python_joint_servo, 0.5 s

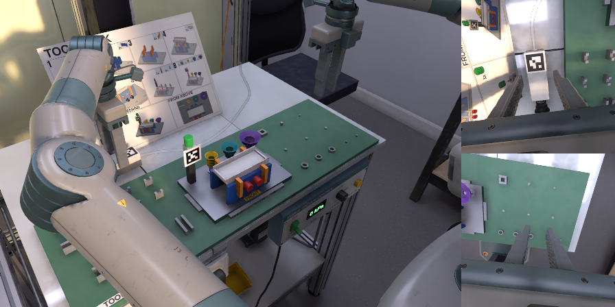R joints 139 42 -115 95 -55 97 47, 553 -276 1024, 0 0 -100, 1 -100 0, 33. L joints 117 21 -115 57 -61 91 -56, 751 217 912, 0 0 -100, -100 -6 0, 62. Torso joints 461. Base. Camera 60 400 1485, 60 -46 -65, -60 -80 2
right.servo_j([2.421, 0.728, -2.003, 1.655, -0.955, 1.694, 0.817])
right.gripper.move(0.033)
left.servo_j([2.036, 0.366, -2.015, 0.994, -1.069, 1.595, -0.973])
left.gripper.move(0.062)
torso.move(0.461)
base.move(0.000, 0.000, 0.000)

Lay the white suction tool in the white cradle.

left.servo_j([2.013, 0.379, -2.014, 1.028, -1.088, 1.563, -0.986])
